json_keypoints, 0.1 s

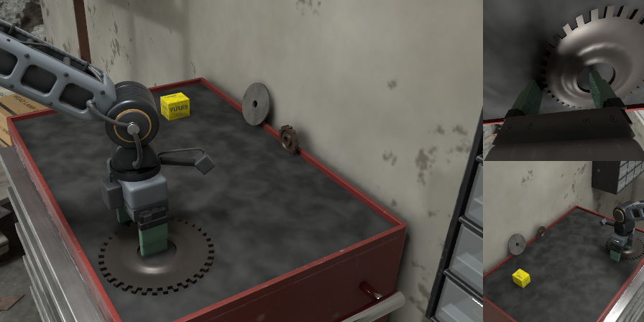R 527 -148 16, 0 -1 -100, 0 -100 1, 82. Camera 306 -772 525, 46 72 -52, 85 -52 2
{"arm": {"points": [527.0, -147.5, 135.6, 527.0, -97.5, 15.2, 527.3, -199.1, 15.9]}}

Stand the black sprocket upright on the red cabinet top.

{"arm": {"points": [527.0, -147.5, 131.1, 527.2, -97.5, 10.7, 527.4, -199.1, 11.4]}}
